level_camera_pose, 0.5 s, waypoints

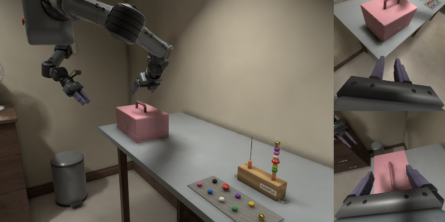R -118 225 1240, -39 63 67, 86 0 50, 89. L -439 305 1358, 69 68 -26, -35 0 -94, 29. Base. Camera 453, 0 26 97, 100 1 0
R471556560461563567586500550089 L390576590569568474465500406029 B500500500

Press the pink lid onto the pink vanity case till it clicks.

R473546555460563567586501551094
